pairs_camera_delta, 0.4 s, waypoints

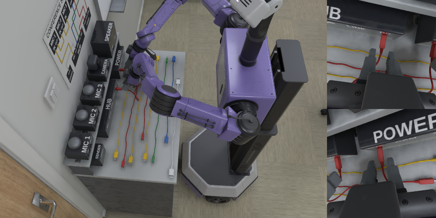R -185 -223 1522, -49 58 64, 10 -70 71, 23. L -188 -116 1452, -48 41 78, 9 -86 50, 23. Base. Camera 1271, -1 -51 -86

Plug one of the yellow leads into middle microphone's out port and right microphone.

R: position x=+25 y=-14 z=-4 rotation rx=+1.2 ry=+7.4 rz=+10.3 | L: position x=+30 y=+38 z=-34 rotation rx=+0.0 ry=-6.3 rz=-11.4 | base forward=+0 left=+0 turn_left=+0.0
